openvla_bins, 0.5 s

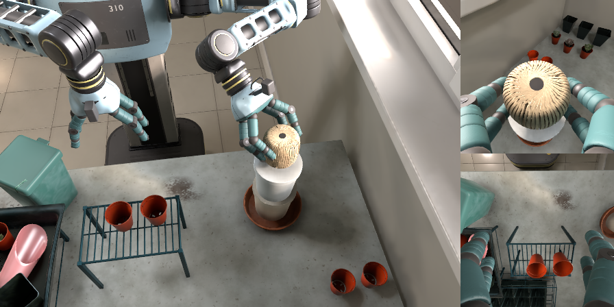R -237 -43 755, 1 58 82, 99 -11 7, 112, tips 19 -66 131, 19 66 131, -19 66 131, -19 -66 131. L 98 -21 785, 57 81 17, -71 58 -40, 63, tips 19 39 131, 19 -40 131, -19 -40 131, -19 39 131. Camera 905, -1 -58 -82

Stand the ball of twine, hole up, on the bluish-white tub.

128 128 128 128 128 128 255 128 128 128 128 128 128 128 128 128 128 128 128 128 134 137 128 128 128 110 128 128 128 128 128 128 128 128 128 128 128 128
